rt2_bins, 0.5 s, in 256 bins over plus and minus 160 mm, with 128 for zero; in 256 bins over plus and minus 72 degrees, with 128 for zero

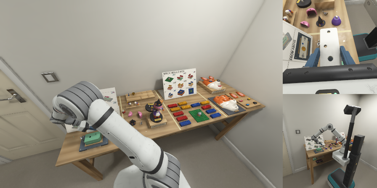R 454 252 138, -9 -74 -67, -99 11 1, 53. Base. Camera 3 119 715, 72 -29 -63, -37 -93 0

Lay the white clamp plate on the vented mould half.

0 114 173 112 128 129 127 163 128 128 128
